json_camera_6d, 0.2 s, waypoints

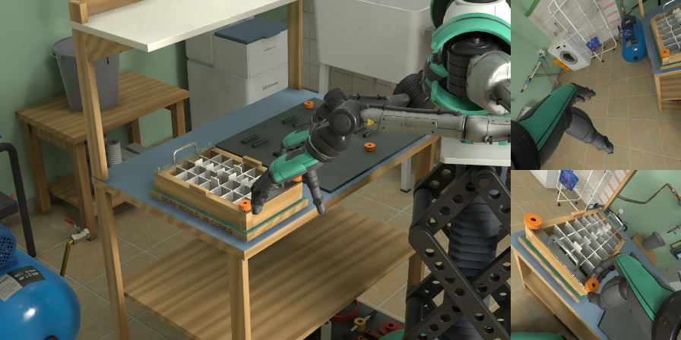R 102 9 1991, 3 89 45, -89 -18 41, 22, tips 13 27 125, 24 65 125, 6 64 125, -9 40 59, -21 39 53. L 65 67 1507, 3 88 47, 97 8 -21, 96, tips 15 12 123, 21 -106 124, 4 -106 125, -13 -107 122, -28 -104 102. Base. Camera 1833, -3 -88 -47
{"right": {"position": [0.102, 0.009, 1.991], "rotation": [-0.450, 0.417, -0.790, -0.892, -0.177, 0.415], "gripper": 0.022, "thumb": [0.013, 0.027, 0.125], "index": [0.024, 0.065, 0.125], "middle": [0.006, 0.064, 0.125], "ring": [-0.009, 0.040, 0.059], "little": [-0.021, 0.039, 0.053]}, "left": {"position": [0.065, 0.067, 1.507], "rotation": [0.222, -0.461, 0.859, 0.975, 0.082, -0.208], "gripper": 0.096, "thumb": [0.015, 0.012, 0.123], "index": [0.021, -0.106, 0.124], "middle": [0.004, -0.106, 0.125], "ring": [-0.013, -0.107, 0.122], "little": [-0.028, -0.104, 0.102]}, "base": [0.000, 0.000, 0.000]}

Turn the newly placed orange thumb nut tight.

{"right": {"position": [0.101, 0.010, 1.989], "rotation": [-0.584, 0.392, -0.711, -0.811, -0.248, 0.529], "gripper": 0.024, "thumb": [0.013, 0.026, 0.125], "index": [0.024, 0.067, 0.125], "middle": [0.007, 0.065, 0.125], "ring": [-0.009, 0.040, 0.060], "little": [-0.021, 0.039, 0.054]}, "left": {"position": [0.065, 0.068, 1.507], "rotation": [0.222, -0.462, 0.859, 0.975, 0.081, -0.208], "gripper": 0.096, "thumb": [0.015, 0.012, 0.123], "index": [0.021, -0.106, 0.124], "middle": [0.004, -0.106, 0.125], "ring": [-0.013, -0.107, 0.122], "little": [-0.028, -0.104, 0.102]}, "base": [0.000, 0.000, 0.000]}
